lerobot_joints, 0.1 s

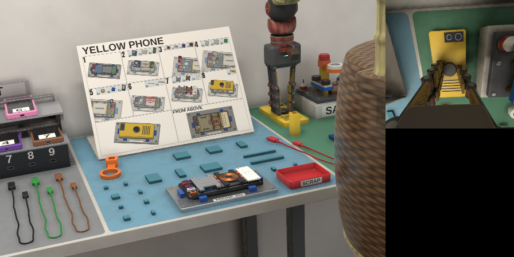R joints 17 74 9 53 1 43 -6, 764 -222 834, 0 0 -100, -21 -98 0, 30. Torso joints 407. Base. Camera -623 825 1386, 83 -45 -33, -50 -87 -7
{"j1.pos": 17.0, "j2.pos": 74.1, "j3.pos": 8.8, "j4.pos": 53.3, "j5.pos": 0.5, "j6.pos": 43.2, "j7.pos": -5.5, "grip.pos": 23, "t1.pos": 407.1, "forward.pos": 0.0, "left.pos": 0.0, "turn_left.pos": 0.0}

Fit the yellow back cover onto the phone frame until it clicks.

{"j1.pos": 16.9, "j2.pos": 74.1, "j3.pos": 8.8, "j4.pos": 53.4, "j5.pos": 0.6, "j6.pos": 43.2, "j7.pos": -5.4, "grip.pos": 19, "t1.pos": 407.1, "forward.pos": 0.0, "left.pos": 0.0, "turn_left.pos": 0.0}
